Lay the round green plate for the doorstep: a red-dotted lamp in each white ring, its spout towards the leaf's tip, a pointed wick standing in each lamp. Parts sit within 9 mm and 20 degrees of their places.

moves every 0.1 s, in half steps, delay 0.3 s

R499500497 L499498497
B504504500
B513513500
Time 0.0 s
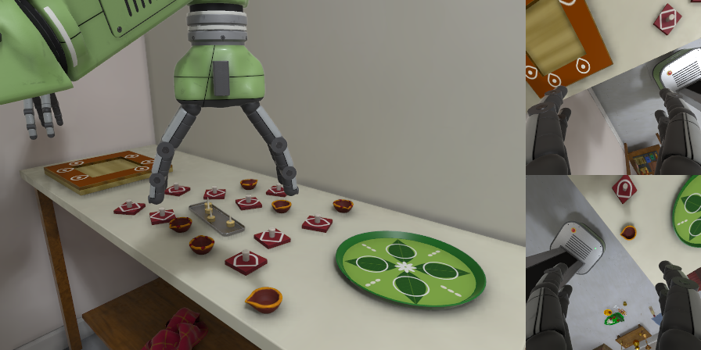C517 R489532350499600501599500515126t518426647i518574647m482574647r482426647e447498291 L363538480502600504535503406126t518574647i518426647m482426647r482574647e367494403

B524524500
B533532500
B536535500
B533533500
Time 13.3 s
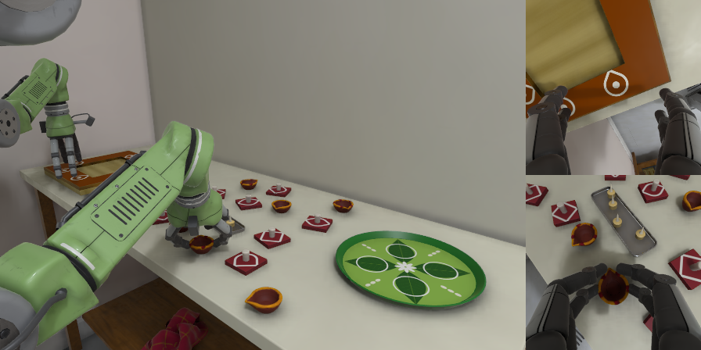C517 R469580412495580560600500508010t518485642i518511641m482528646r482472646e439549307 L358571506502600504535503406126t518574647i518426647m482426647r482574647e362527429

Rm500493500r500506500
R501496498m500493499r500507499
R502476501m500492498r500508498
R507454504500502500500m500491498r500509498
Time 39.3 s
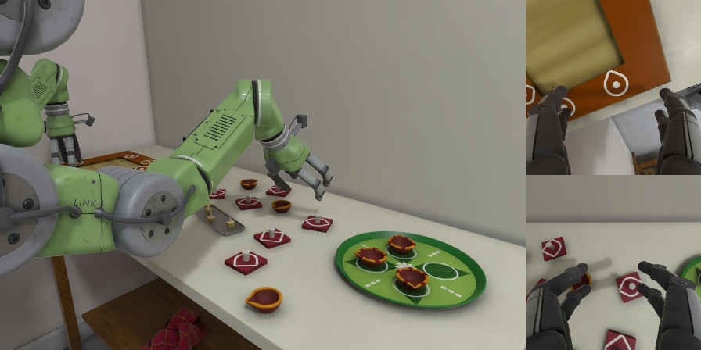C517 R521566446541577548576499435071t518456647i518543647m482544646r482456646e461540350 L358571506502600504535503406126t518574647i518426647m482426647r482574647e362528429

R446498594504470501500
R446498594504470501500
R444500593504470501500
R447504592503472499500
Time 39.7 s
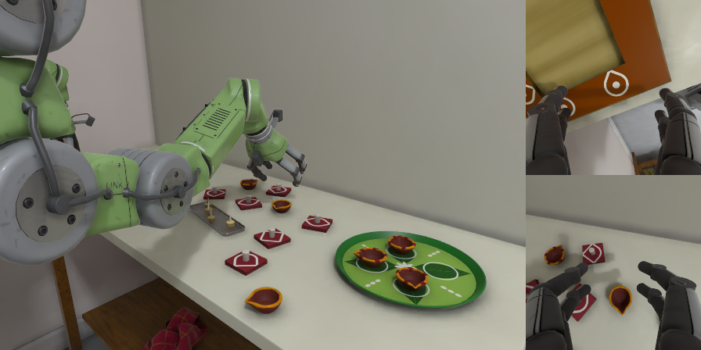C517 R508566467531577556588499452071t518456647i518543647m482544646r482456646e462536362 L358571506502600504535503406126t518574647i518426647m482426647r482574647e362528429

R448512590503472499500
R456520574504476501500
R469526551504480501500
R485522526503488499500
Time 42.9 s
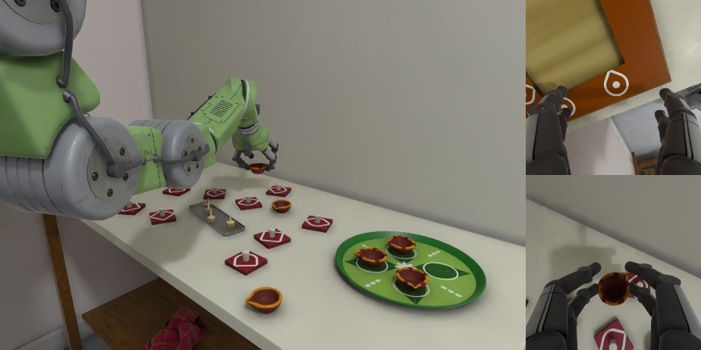C517 R497565490516574565597500477034t518475647i518525647m482528648r482472648e464530377 L358571506502600504535503406126t518574647i518426647m482426647r482574647e362527429

R571498410500520500500
R572500408500520500500r500510498
R572500408500518500500m500491497r500510497
R572500408498518499500m500490497
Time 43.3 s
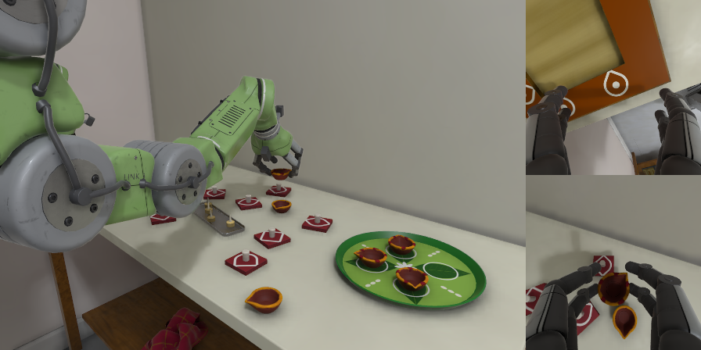C517 R512564471525574562593500463034t518475647i518525647m482527647r482472648e466535365 L358571506502600504535503406126t518574647i518426647m482426647r482574647e362527429

R571500410498520499500r500511497
R570500412500520500500m500489497r500511497
R571500410500520500500
R571498410500520500500m500488497r500512497
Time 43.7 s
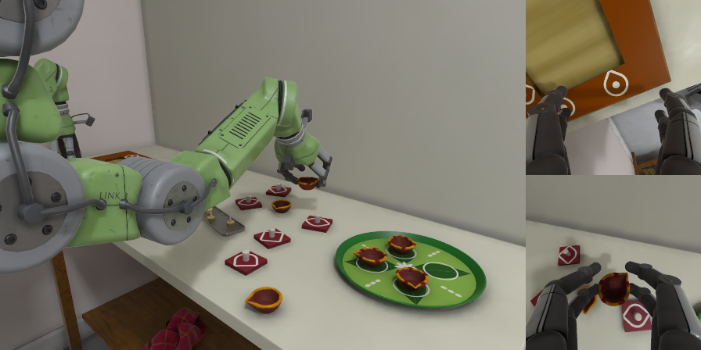C517 R527564453533574559587500451034t518475647i518525647m482528647r482473647e467539354 L358571506502600504535503406126t518574647i518426647m482426647r482574647e362527429

R571500410498520499500
R570500412498520499500m500487497
R570500412500518500500r500513496
R570498412500518500500m500486496
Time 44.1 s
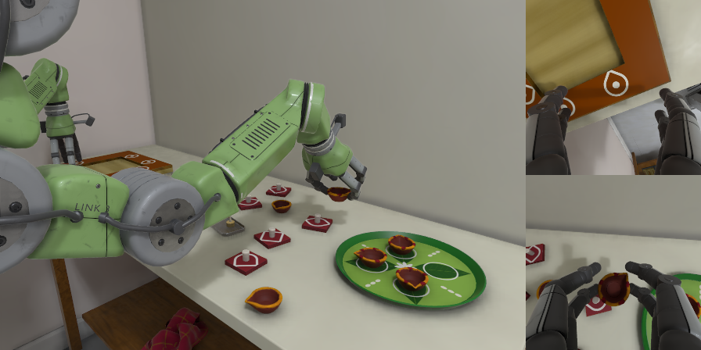C517 R543564434541574554579500439034t518475647i518525647m482528647r482473647e467540346 L358571506502600504535503406126t518574647i518426647m482426647r482574647e362527429

R571498410498520499500
R570500412498520499500m500485496r500513496
R569502413500520500500m500485496r500514496
R565512416500520500500m500484496
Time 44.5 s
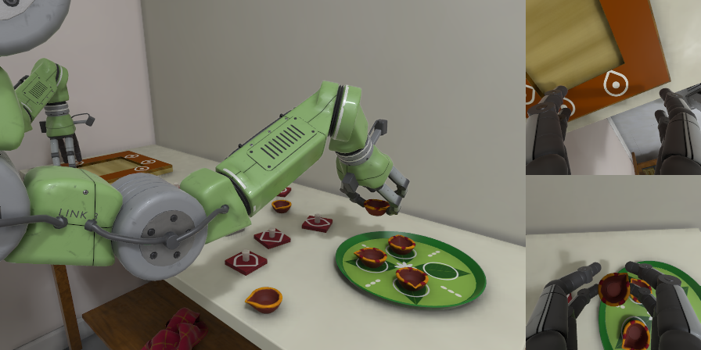C517 R558564415547574548571500429034t518475647i518525647m482527647r482473647e469541341 L358571506502600504535503406126t518574647i518426647m482426647r482574647e362527429

R561522421500518500500r500515496
R547530440498514499500
R528532461498510499500m500483496
R512522482500506500500m500483495r500516496
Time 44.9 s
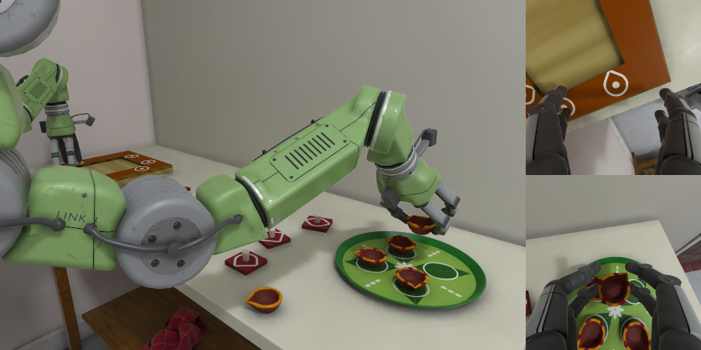C517 R572566397553574540560500420034t518475647i518525647m482527647r482473647e473540338 L358571506502600504535503406126t518574647i518426647m482426647r482574647e362527429

R502508494500504500500m500482495
hold
Rr500517496
Rm500481495
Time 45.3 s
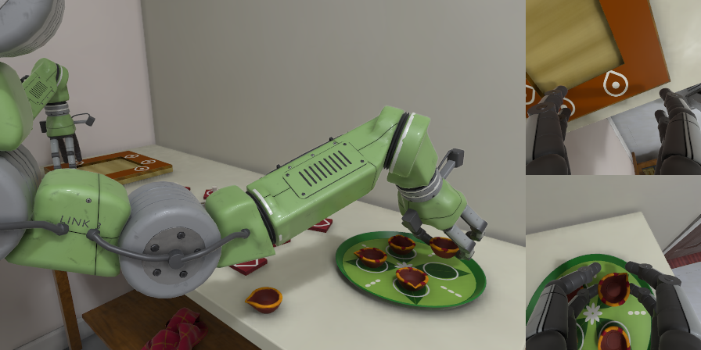C517 R578571390555575537555500417034t518475647i518525647m482527647r482473647e474542336 L358571506502600504535503406126t518574647i518426647m482426647r482574647e362527429

hold
Rr500518495
Rm500481494r500519495
hold
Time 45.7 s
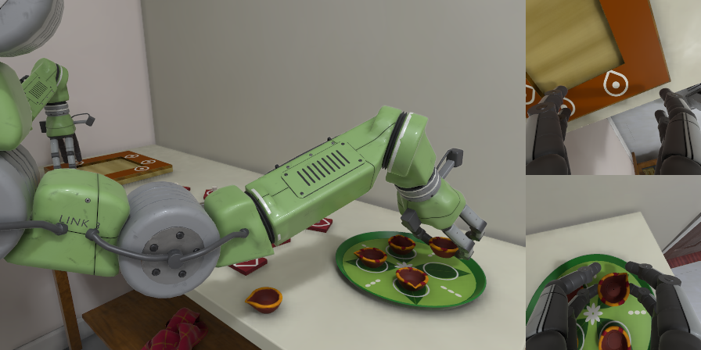C517 R578571390556575536555500416034t518475647i518525647m482526647r482473647e474542336 L358571506502600504535503406126t518574647i518426647m482426647r482574647e362527429

R498500499
Rm500480494r500520494
hold
Rr500521494
hold
R501508498500502500500
R501526498500506500500m500479493r500522493
R501538498500508500500
R501536498501506498500r500523493
R500522500m500478493
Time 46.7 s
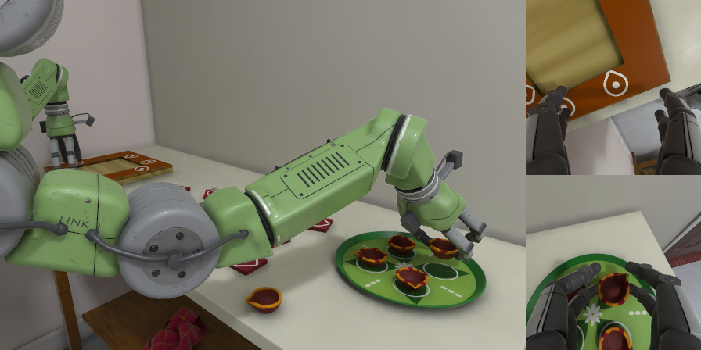C517 R578573390556575536554500416034t518475647i518525647m482526647r482473647e474542336 L358571506502600504535503406126t518574647i518426647m482426647r482574647e362527429

hold
hold
R499498497m500477492r500524492
hold
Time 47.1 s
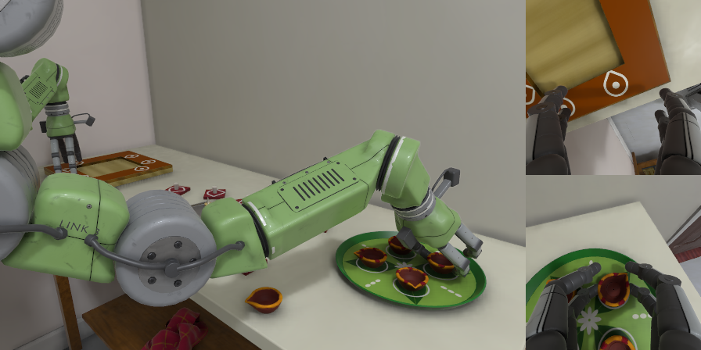C517 R578579391558574534551500414034t518475647i518525647m482526647r482473647e473544336 L358571506502600504535503406126t518574647i518426647m482426647r482574647e362527429

Rt500494500i500505500m500483494r500519494
Rt500489500i500511500m500489495r500512495
Rt500488500i500513500m500494496r500508496
Rt500492500m500495497r500505497
Rm500497498r500503498
Rm500498499r500501499
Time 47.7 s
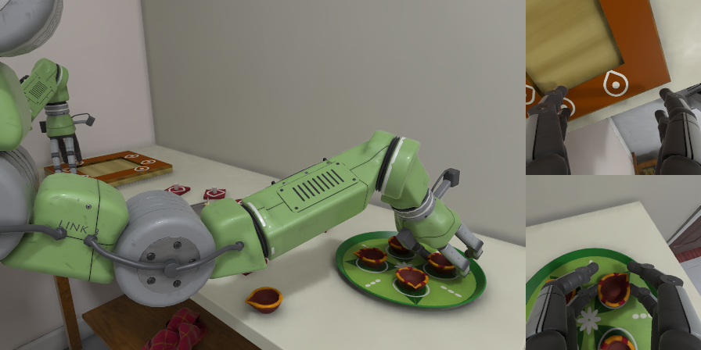C517 R578579390558574534551500414044t518470647i518529647m482527646r482474646e473544336 L358571506502600504535503406126t518574647i518426647m482426647r482574647e362527429

Rm500500499r500499500
Rm500502500r500497500
Rm500504501r500495501
Rm500506502r500494501
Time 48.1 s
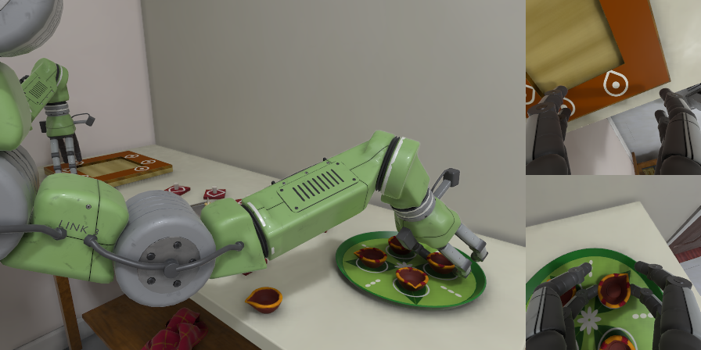C517 R578579390558574534551500414061t518462647i518538647m482529645r482472645e473544336 L358571506502600504535503406126t518574647i518426647m482426647r482574647e362527429

Rm500507502r500493502
Rm500506501r500494501
R497488501
R495466504
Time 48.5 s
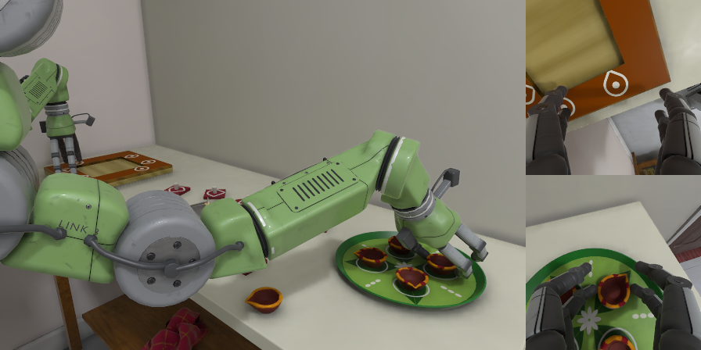C517 R578579390558574534551500414061t518462647i518539647m482534646r482467646e473544336 L358571506502600504535503406126t518574647i518426647m482426647r482574647e362527429

R485448519499496502500
R470442542499488502500
R457450563499482502500
R446466575499480502500
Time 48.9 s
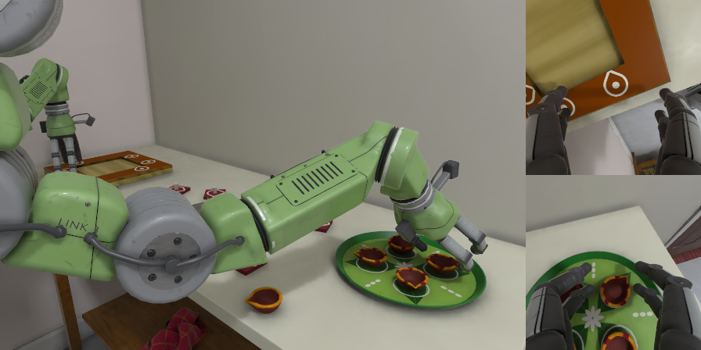C517 R577575391558574534551500414061t518462647i518539647m482538646r482462647e473543336 L358571506502600504535503406126t518574647i518426647m482426647r482574647e362527429

R441482583499478502500
R438492584499478502500
R433496580501478503500
R424500572501478503500
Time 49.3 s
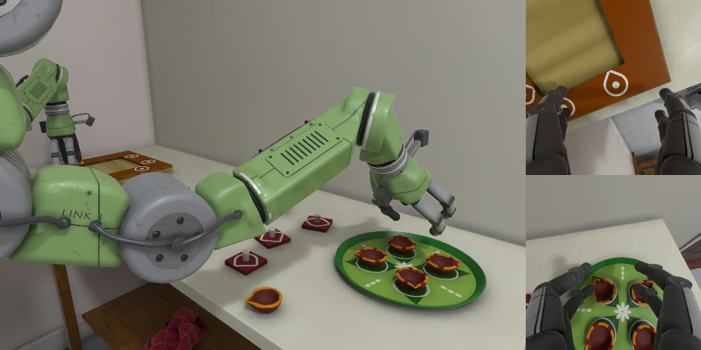C517 R567566405553575540561499421061t518462647i518539647m482538646r482462646e472540339 L358571506502600504535503406126t518574647i518426647m482426647r482574647e362527429

R416500562499478502500
R411498552499478502500
R404498540499478502500
R400500528499480502500
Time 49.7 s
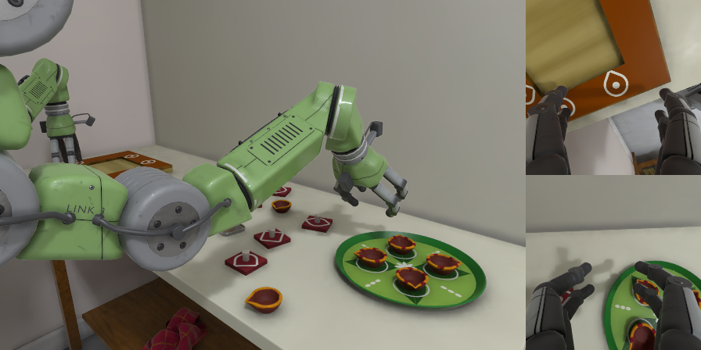C517 R552566422545576547573499432061t518462647i518539647m482538646r482462646e470539343 L358571506502600504535503406126t518574647i518426647m482426647r482574647e362527429

R398500517499480502500
R395500508499478504500
R396500502499478504500
R396500499499478502500
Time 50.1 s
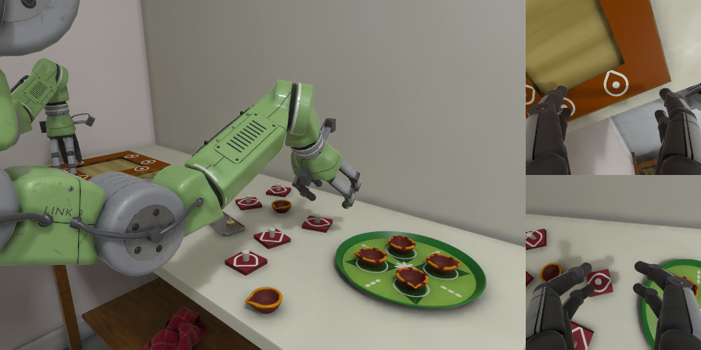C517 R532566431537577552582499443061t518462647i518539647m482538646r482462646e463540342 L358571506502600504535503406126t518574647i518426647m482426647r482574647e362527429

R396500499499478502500
R396502499498478503500
R397506500498480503500
R399508501499480502500
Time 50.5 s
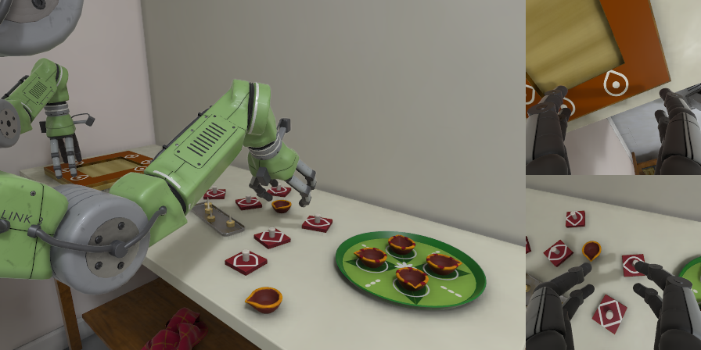C517 R509566432528578556590499457061t518462647i518539647m482538646r482462646e454541335 L358571506502600504535503406126t518574647i518426647m482426647r482574647e362527429

R414512504499482502500
R437516504499486502500
R463514502499490502500
R484508499
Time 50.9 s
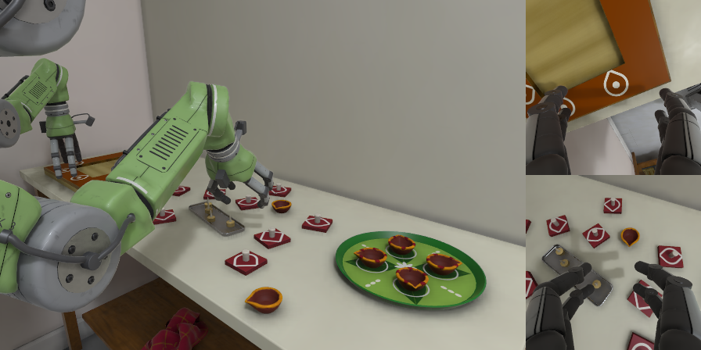C517 R487567432519579559595499470061t518462647i518539647m482538646r482462646e449541328 L358571506502600504535503406126t518574647i518426647m482426647r482574647e362527429

hold
hold
hold
hold
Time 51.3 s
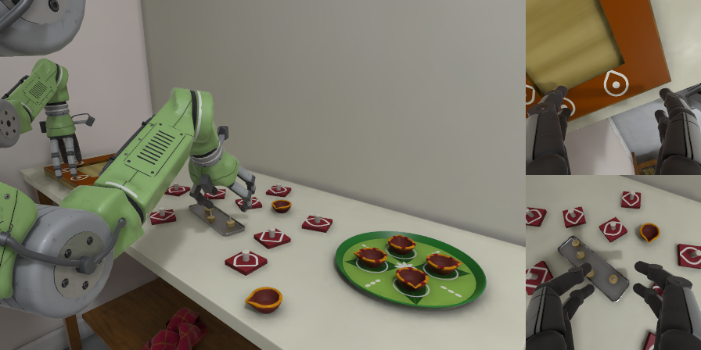C517 R480569433515579559597499476061t518462647i518539647m482538646r482462646e448542326 L358571506502600504535503406126t518574647i518426647m482426647r482574647e362527429

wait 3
R503500499t500506500i500494500m500494500r500506500
R503502502t500511500i500489500m500489500r500511500
R503504507t500512500i500488500m500488500r500512500
R503506507t500513500i500487500m500488500r500512500
R503506507t500511500i500487500m500488500r500512500
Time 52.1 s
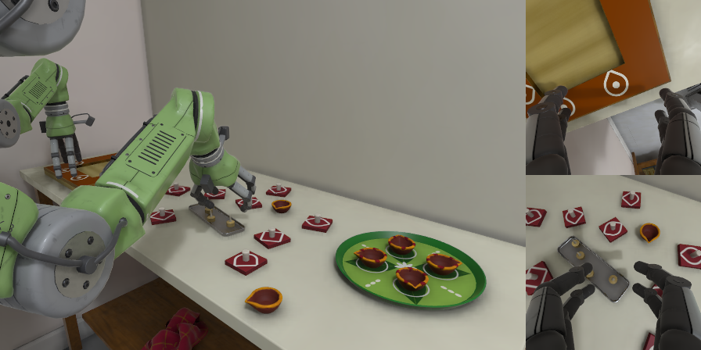C517 R481570434515579559597500476055t518465647i518536647m482535647r482465647e448542326 L358571506502600504535503406126t518574647i518426647m482426647r482574647e362527429

R503508507t500504499i500495499m500495499r500505499
R501510506t500508497i500488496m500489497r500511497
R501514506t500502500i500497500m500497500r500503500
R502514504t500504499i500494498m500495499r500505499
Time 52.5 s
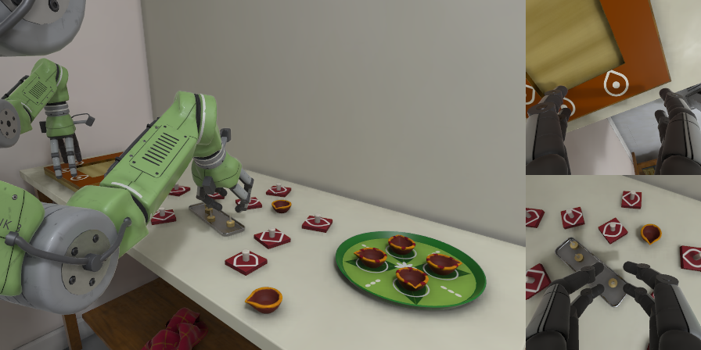C517 R481571436515579559597500476024t518481647i518520647m482521647r482479647e449542327 L358571506502600504535503406126t518574647i518426647m482426647r482574647e362527429

R503514502t500499501i500502501m500502501r500498501
R502512501t500499501i500502501m500501501
R502510501r500498501
R500508500
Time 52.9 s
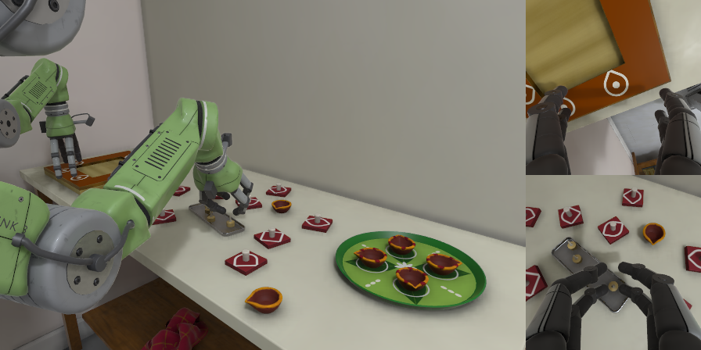C517 R481574437515579559597500476014t518485645i518514645m482515645r482485645e449543328 L358571506502600504535503406126t518574647i518426647m482426647r482574647e362527429

R501508498
R501508498
R501508498
hold
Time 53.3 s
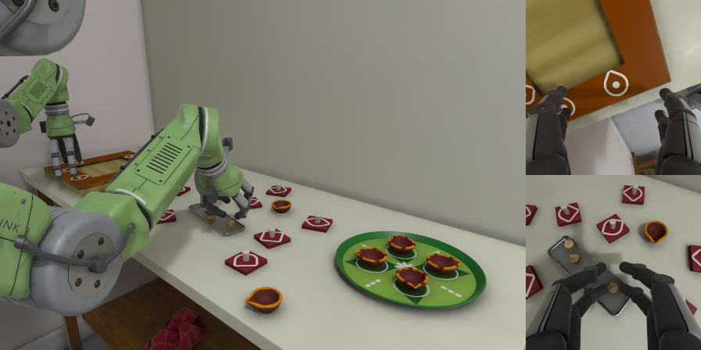C517 R481576438515579559597500476018t518483647i518517646m482517646r482483646e449544329 L358571506502600504535503406126t518574647i518426647m482426647r482574647e362527429

R499502497
hold
R501500498
hold
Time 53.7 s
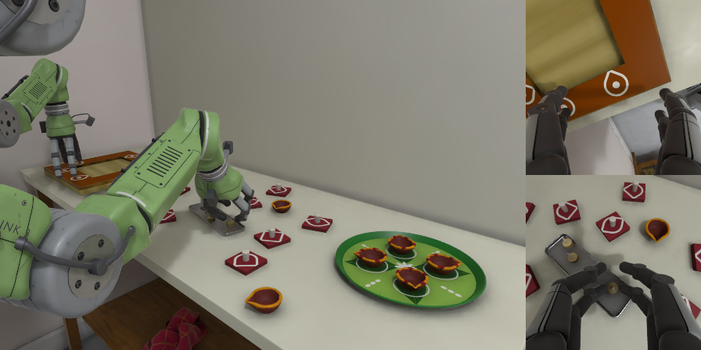C517 R482578438515579559597500476018t518483647i518517646m482517646r482483646e449544329 L358571506502600504535503406126t518574647i518426647m482426647r482574647e362527429

hold
Rt500503500i500498500m500498500r500502500
Rt500505500i500495500m500495500r500504500
Rt500505500r500504500
Rt500505500i500495500m500495500r500504500
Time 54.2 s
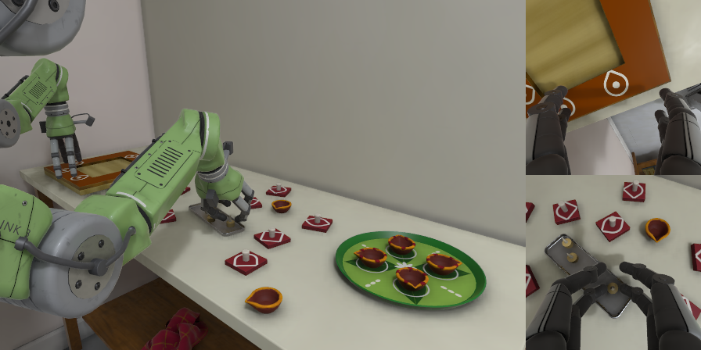C517 R482578438515579559597500476017t518483647i518517646m482517646r482483646e449544329 L358571506502600504535503406126t518574647i518426647m482426647r482574647e362527429

Rt500505500i500495500m500495500r500504500
Rt500505500i500495500m500495500r500504500
Rt500505500i500495500m500495500r500504500
Rt500502500i500497500m500499500r500501500
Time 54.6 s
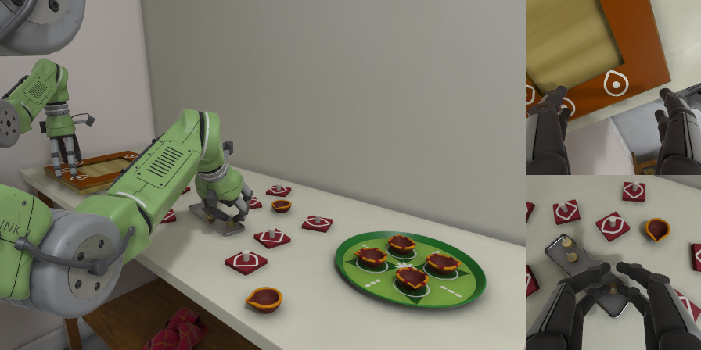C517 R482578438515579559597500476005t518490647i518511647m482511647r482487646e449544329 L358571506502600504535503406126t518574647i518426647m482426647r482574647e362527429

R499496497t500503498i500495497m500494497r500506497
R502480497t500508496i500488494m500487494r500513494
R509460497500502500500m500487494
R529444493500508500500t500502499i500497499m500494498r500505498
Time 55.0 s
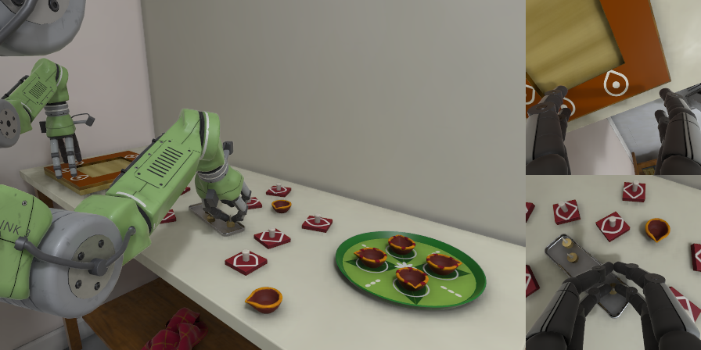C517 R482578438515579559597500476000t518494647i518508647m482509647r482489647e449544329 L358571506502600504535503406126t518574647i518426647m482426647r482574647e362527429

R552436491500512500500
R575446487500516500500t500501499i500498499
R592462484500516500500m500494497
R601480480500516500500
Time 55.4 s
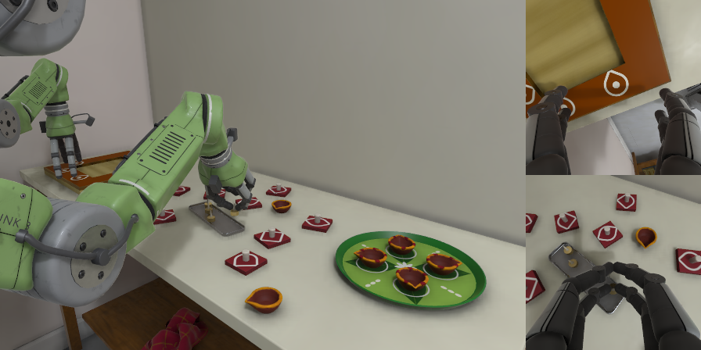C517 R486569437517579558596499472000t518494646i518507646m482509647r482489647e450542330 L358571506502600504535503406126t518574647i518426647m482426647r482574647e362527429

R604490480501516498500
R602496479501516498500
R604496477500516500500
R601498473500516500500
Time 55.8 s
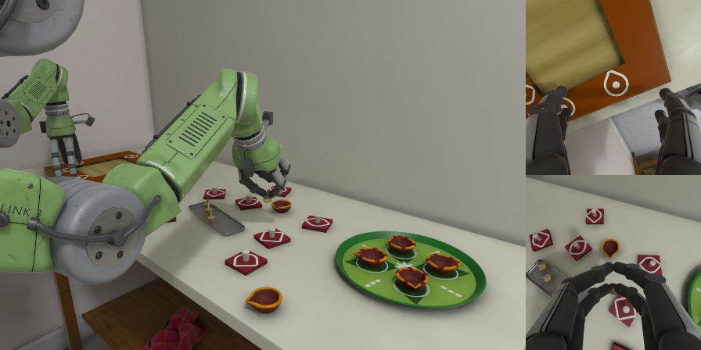C517 R505563434523579556592500462000t518494646i518507646m482509647r482488647e454539335 L358571506502600504535503406126t518574647i518426647m482426647r482574647e362527429

R601500466501518498500i500496499
R597500458499518497500
R594498451501518498500
R589498444500516500500i500497498
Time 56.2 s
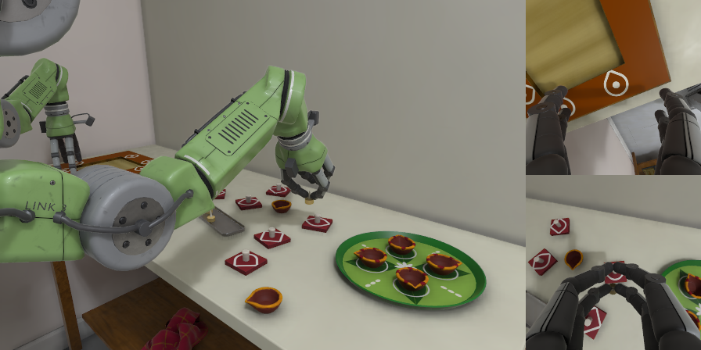C517 R527562429529579553587500452000t518494646i518507646m482509647r482488647e460537340 L358571506502600504535503406126t518574647i518426647m482426647r482574647e362527429

R585498439500516500500t500503499
R580498433499516497500
R577500426499518497500
R574502424500518500500e525502490
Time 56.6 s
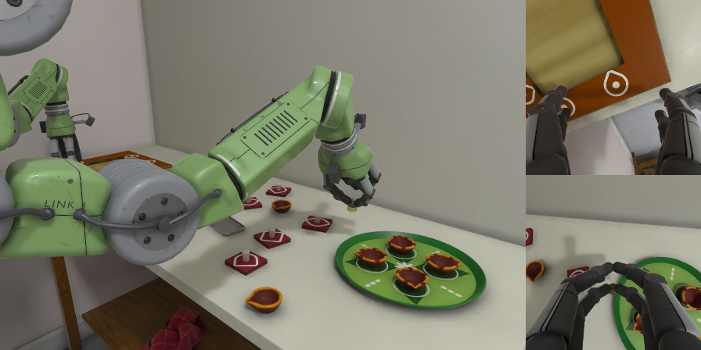C517 R547562419535579549581500441000t518493646i518507646m482509647r482488647e467536341 L358571506502600504535503406126t518574647i518426647m482426647r482574647e362527429

R572506423500516500500t500502499e530506491 Le501500503
R571512427498516499500
R566520436499514497500
R551528452501512498500
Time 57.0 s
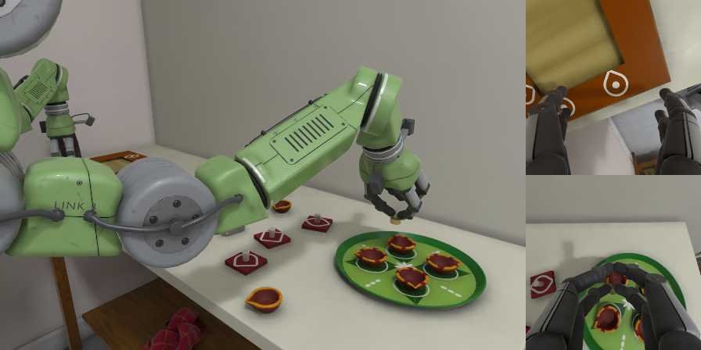C517 R563563404541579545573500432000t518494646i518507646m482509647r482488647e473536339 L358571506502600504535503406126t518574647i518426647m482426647r482574647e362528429

R532528469500510500500
R514516485
R503506495
hold
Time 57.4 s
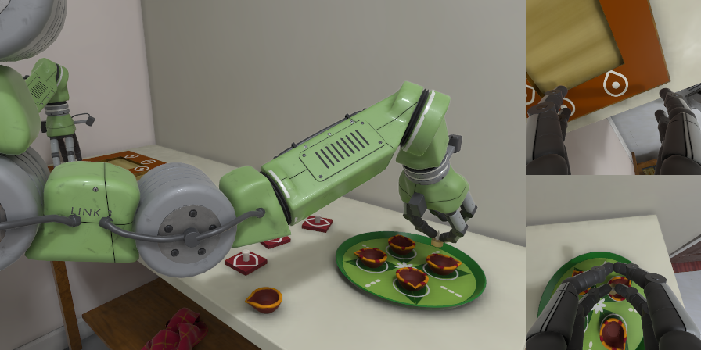C517 R576567392545579541567500426000t518494646i518507646m482509647r482488647e478537337 L358571506502600504535503406126t518574647i518426647m482426647r482574647e362528429

hold
hold
hold
hold
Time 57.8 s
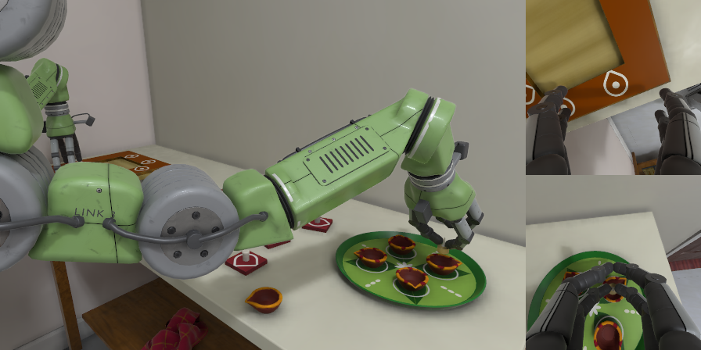C517 R577569391546579540566500425000t518494646i518507646m482509647r482488647e479537337 L358571506502600504535503406126t518574647i518426647m482426647r482574647e362528429

hold
R498498499
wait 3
R497518498
R495536497
R497542498
R499530497
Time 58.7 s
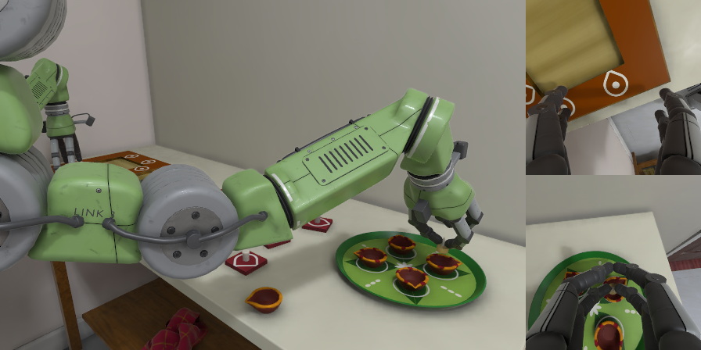C517 R577569391546579540566500425000t518494646i518507646m482509647r482488647e479537337 L358571506502600504535503406126t518574647i518426647m482426647r482574647e362528429

R499516497
R499506497
hold
hold
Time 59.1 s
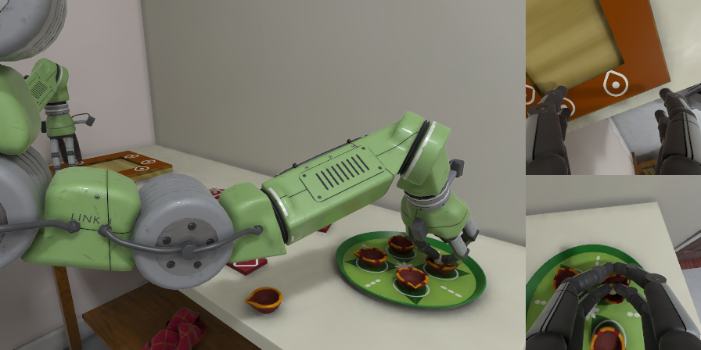C517 R577577391546579540566500425000t518494646i518507646m482509647r482488647e478540336 L358571506502600504535503406126t518574647i518426647m482426647r482574647e362528429

Ri500497499m500495498r500505498
Rt500499500i500501500m500498499r500503499
Rt500495500i500504500m500502499r500501499
Ri500504501m500503500r500499500
Rt500496500r500499500
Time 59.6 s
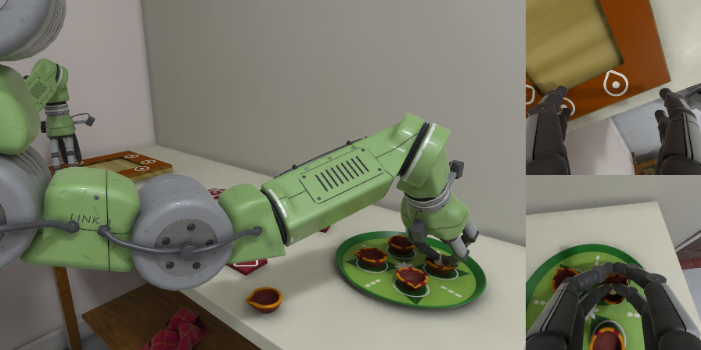C517 R577577391546579540566500425000t518494646i518507646m482509647r482489647e478540336 L358571506502600504535503406126t518574647i518426647m482426647r482574647e362528429

hold
R496488499i500501500m500502500
R491468503
R477448521501494498500
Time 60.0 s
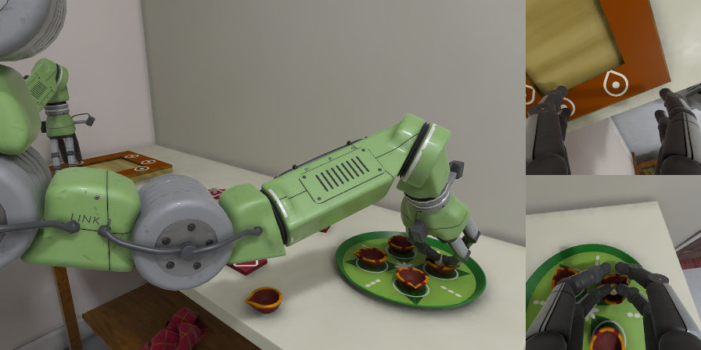C517 R577577391546579540566500425006t518489646i518511647m482511646r482489646e478540336 L358571506502600504535503406126t518574647i518426647m482426647r482574647e362528429

R455442540500488500500
R434452557500482500500
R425468568500480500500m500499500
R420486572499478502500
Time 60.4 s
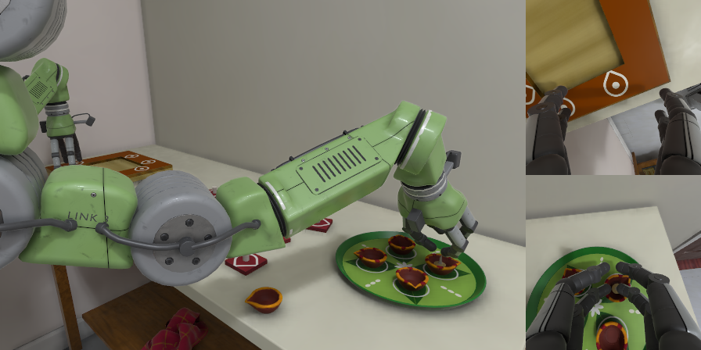C517 R575571393546579541567500425008t518488646i518512647m482512646r482488646e477538337 L358571506502600504535503406126t518574647i518426647m482426647r482574647e362528429

R417494575499478502500
R415500571502478501500
R411500566502480501500
R408498560500480500500
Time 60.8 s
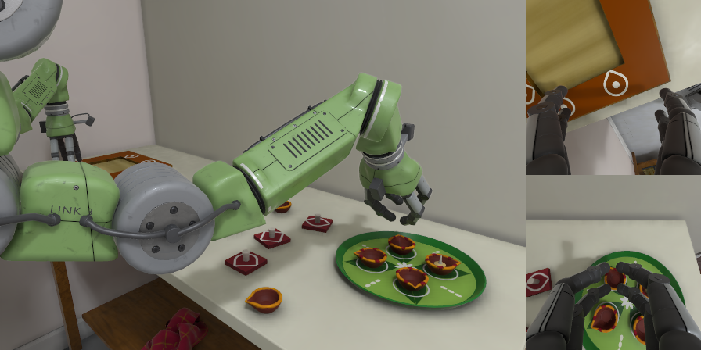C517 R559564406540579546576499435008t518488646i518512647m482512646r482488646e472537339 L358571506502600504535503406126t518574647i518426647m482426647r482574647e362528429

R406500553499478502500
R400500547501478503500
R397500540502478501500
R395500532502478501500
